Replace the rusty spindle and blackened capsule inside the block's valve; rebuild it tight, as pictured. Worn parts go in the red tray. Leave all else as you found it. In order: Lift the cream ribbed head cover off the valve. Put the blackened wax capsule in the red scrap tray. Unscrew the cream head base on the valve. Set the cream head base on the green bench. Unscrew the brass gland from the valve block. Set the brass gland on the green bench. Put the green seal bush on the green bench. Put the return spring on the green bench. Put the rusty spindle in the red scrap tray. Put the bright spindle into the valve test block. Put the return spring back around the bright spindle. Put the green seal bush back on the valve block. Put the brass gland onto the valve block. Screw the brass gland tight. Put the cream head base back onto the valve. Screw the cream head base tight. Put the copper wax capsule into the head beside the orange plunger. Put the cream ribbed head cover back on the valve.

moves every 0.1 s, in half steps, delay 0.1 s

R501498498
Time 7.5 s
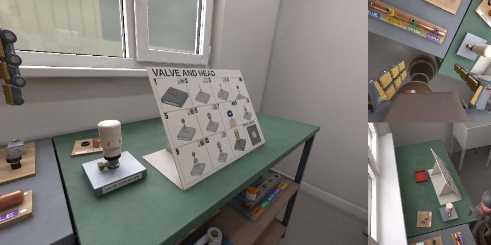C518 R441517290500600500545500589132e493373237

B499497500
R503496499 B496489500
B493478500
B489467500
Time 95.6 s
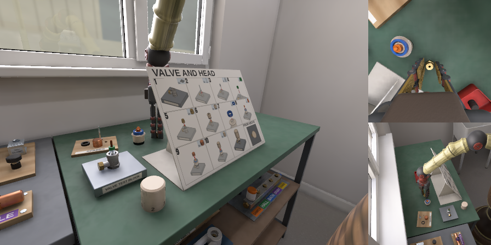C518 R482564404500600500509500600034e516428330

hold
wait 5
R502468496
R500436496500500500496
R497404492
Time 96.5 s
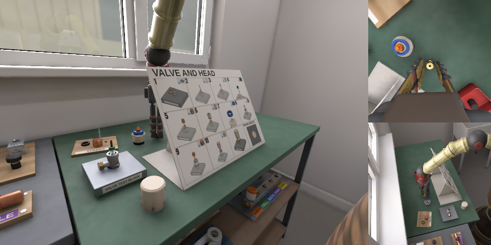C518 R482561404500600500508500600034e517427329

R492398479
R482400463
R472412447
R464432427
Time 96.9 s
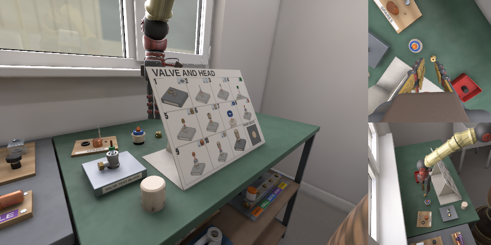C518 R479541399500600500509500600030e518413322

R462448413
R460464403
R461476400
R467490393
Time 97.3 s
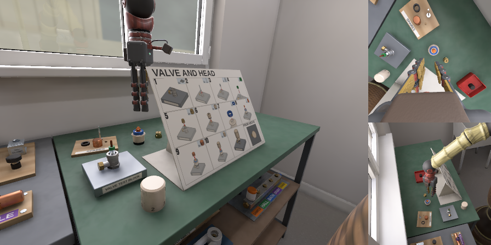C518 R471532382500600501508500600030e516401310

R469496392
R474498392
R478500392
R484508395
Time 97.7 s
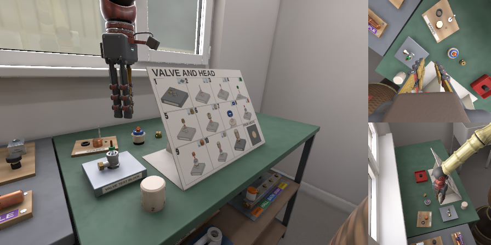C518 R465532361500600501509499600030e513394299

R487512403
R492518428
R497518456
R501512480
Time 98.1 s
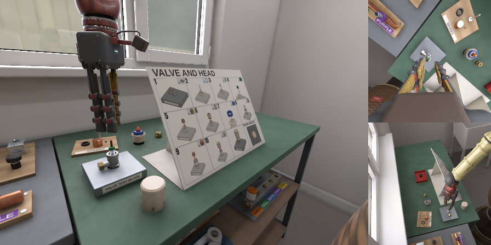C518 R463535344500600501509499600030e512390290

hold
hold
hold
hold
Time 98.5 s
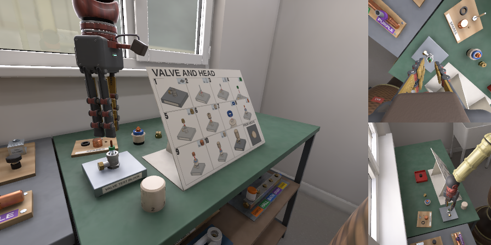C518 R463536342500600500508500600030e511390289

R501498498
hold
hold
R501496498
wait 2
R501516498
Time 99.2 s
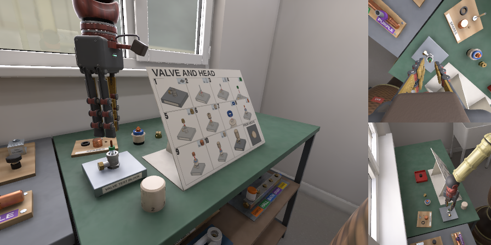C518 R463537342500600500508500600030e511390290

R500536500
R501546498
R500536500502500501470
R502522496
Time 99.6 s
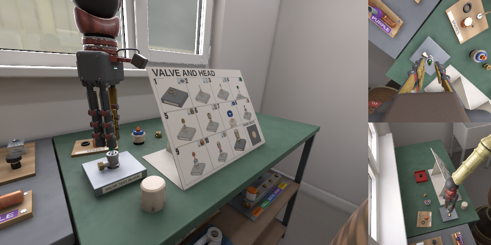C518 R462544343500600499509501600030e509394292

R504510497
hold
R501498498
hold
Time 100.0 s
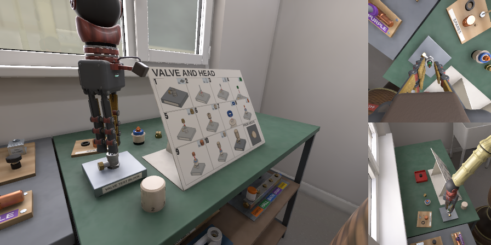C518 R463546343500600500508500600023e508395293

hold
hold
hold
hold
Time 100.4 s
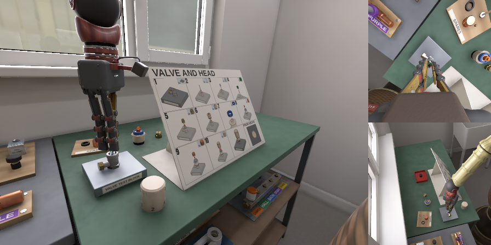C518 R463546343500600500508500600011e508395293

R501484498
R501468498
R501454498
R503452495
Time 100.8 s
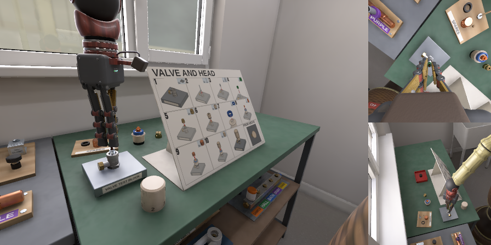C518 R462544343500600500508500600011e509394292

R508462479
R513476460
R524492432
R530506410
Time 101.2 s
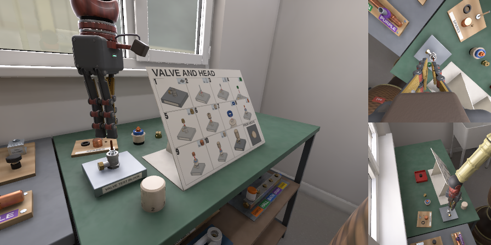C518 R464537338500600501508500600011e512389288

R532526400
R530542406
R525566423
R520584443
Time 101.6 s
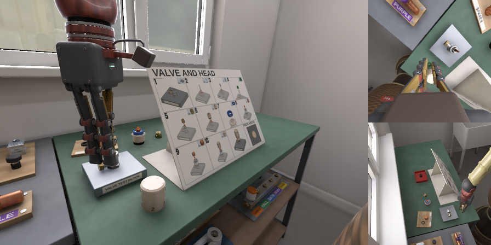C518 R470543319500600501509499600011e514386280

R514590467
R509584482
R503558493
R502532496500500500511
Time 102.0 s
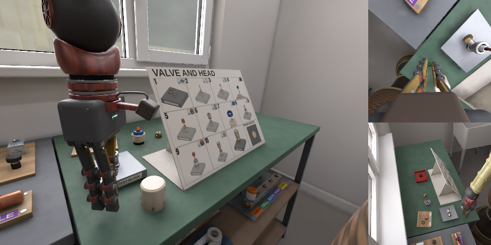C518 R473561312500600500508500600011e506395284

R501510498
hold
R502498501
hold
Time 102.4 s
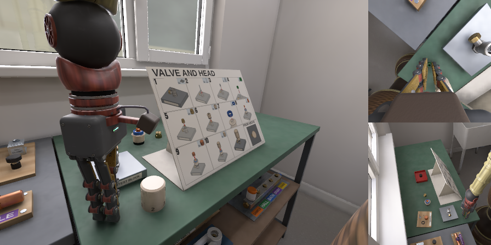C518 R473564312500600500509500600015e504399285

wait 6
R502498501
hold
hold
hold
R501482498
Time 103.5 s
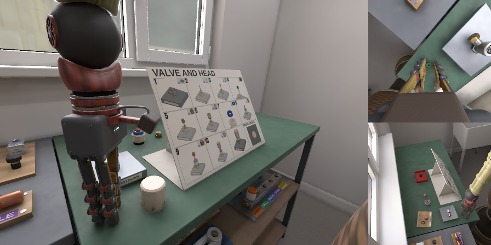C518 R473565313500600500508500600022e504399286

R500462500500500500508
R500430504
R499412511
R493402528
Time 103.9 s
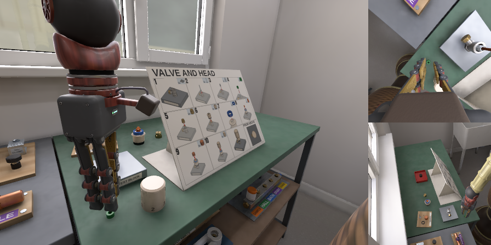C518 R472558313500600500508500600022e507394283

R487410547
R478428569
R472450586
R470472594500500500500
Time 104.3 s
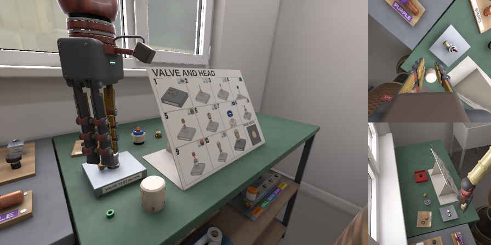C518 R469539324500600500508500600030e514385280

R473486594
R480494575
R486496549
R494498522
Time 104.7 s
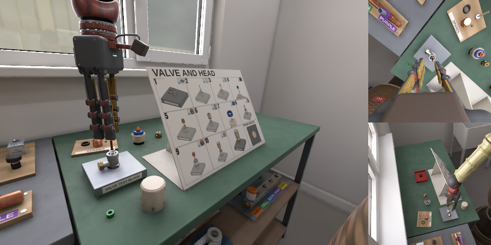C518 R463537341500600499508501600030e512389288

hold
hold
hold
hold
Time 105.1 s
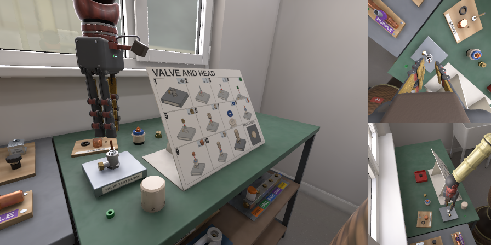C518 R463537343500600500508500600030e511390290

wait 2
R502512496
R502526496
R502540496
R501540498
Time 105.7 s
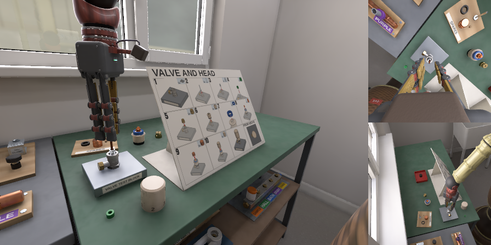C518 R463540343500600500508500600030e510392291

R502536496
R501526498500500500470
R501514498
R501508498
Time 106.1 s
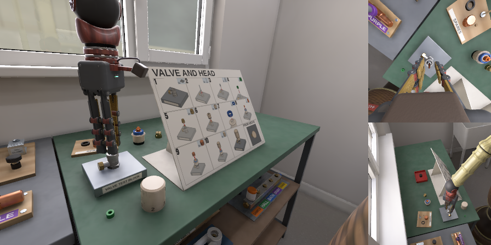C518 R463548343500600500508500600030e508396294

hold
hold
hold
hold
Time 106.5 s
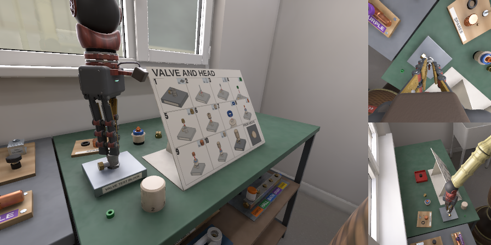C518 R463549343500600500508500600011e507397294

hold
hold
R501476498
R502452496
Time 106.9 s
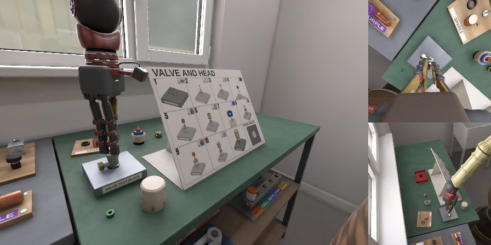C518 R463549343500600500508500600010e507397294

R501426498
R503422499
R500436518
R501460540
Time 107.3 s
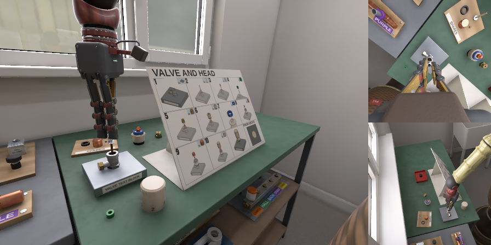C518 R463537343500600500508500600010e511390290

R499482572
R499490595
R502494607
R501496609
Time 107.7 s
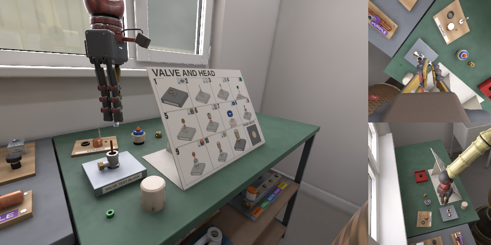C518 R462532353500600499508501600010e512393295

R502500607
R500506606
R498514606
R497522603
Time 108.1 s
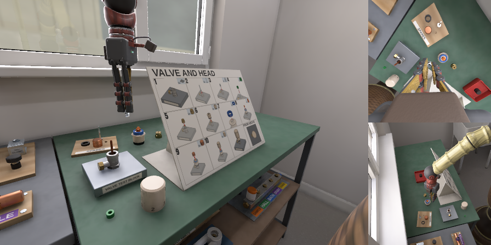C518 R462533379501600499508501600010e511402308

R499536599
R501546591
R501562578
R500574560
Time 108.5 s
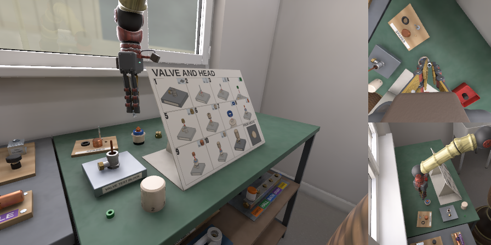C518 R462539397501600499508501600010e509418321

R500582538
R499578520
R499556506
R501532498502500501511
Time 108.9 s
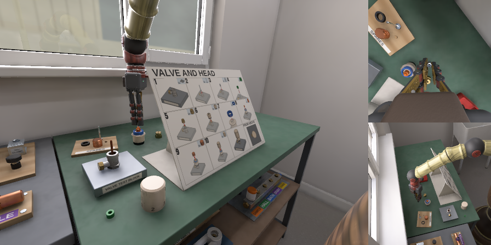C518 R462556409501600499508501600010e507435329

R500510496
R500504496
Re493508505
hold
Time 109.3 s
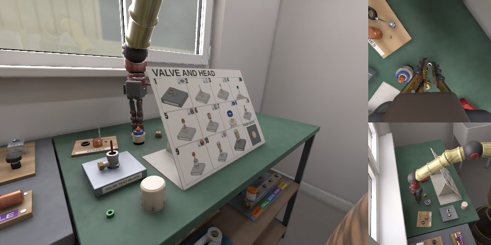C518 R462561409500600499508500600011e506438330

hold
hold
hold
hold
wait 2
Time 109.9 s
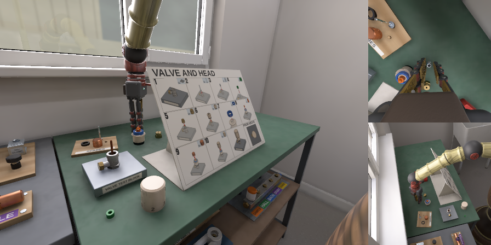C518 R461561409500600500508500600021e506438330

R501494494
hold
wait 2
R501478498
R502458496502500501505
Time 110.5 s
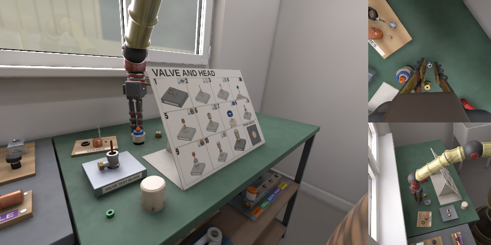C518 R461561409500600500508500600021e506437330

R499432488
R495422473
R487422449
R482434427
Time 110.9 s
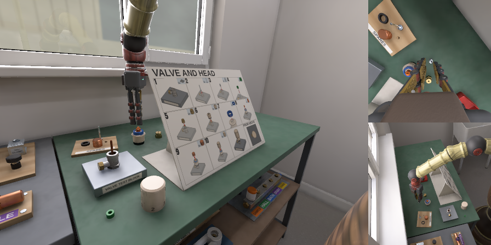C518 R461550407500600501508499600022e507428327

R479448410
R476458402
R479472395
R483480392
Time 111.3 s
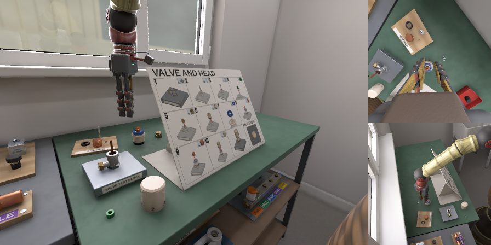C518 R457540391500600501509499600026e506413316

R488486390
R493488388
R502492388
R510496390
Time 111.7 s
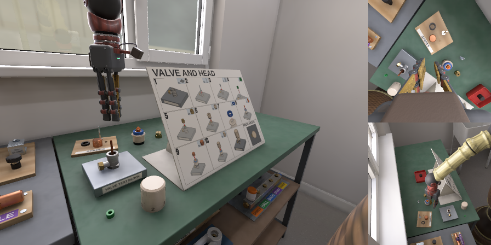C518 R454537369500600501509499600026e506401304

R522496398
R531496406
R532498429
R526498455
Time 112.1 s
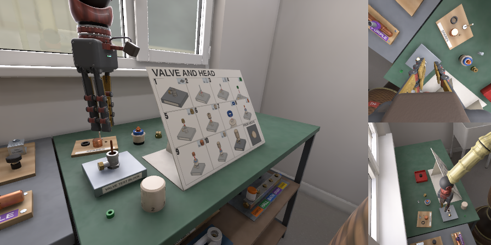C518 R457537350500600501509499600026e508393293

R514498480
hold
hold
R503496499
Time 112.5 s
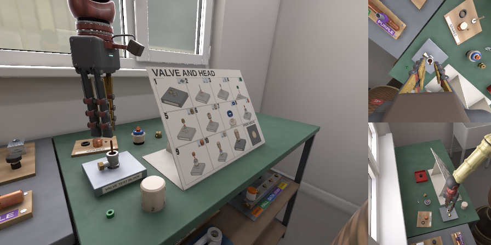C518 R461537342500600501508499600026e510390290

hold
hold
hold
hold
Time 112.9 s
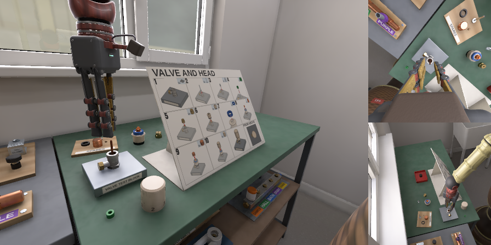C518 R461537342500600500508500600026e510390290

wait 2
R501518498
R501536498
R501546498
R500536500500500500474
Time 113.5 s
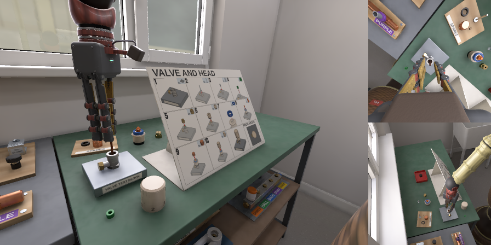C518 R461541342500600500508500600026e509392291

R501524498
R502510496
hold
hold
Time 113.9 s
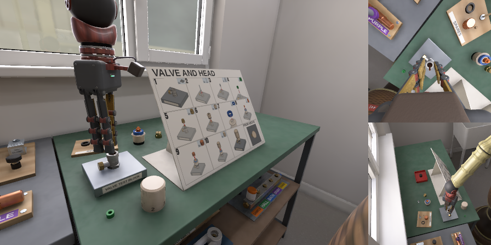C518 R461547343500600500508500600025e507396294

hold
hold
hold
hold
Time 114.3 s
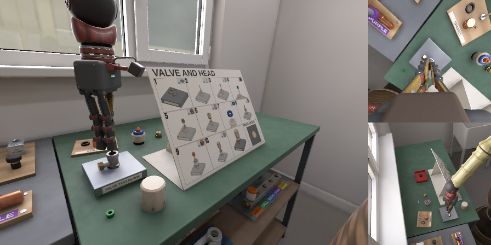C518 R461547342500600500508500600004e507396294

hold
R501470498
R502444501
R499434517
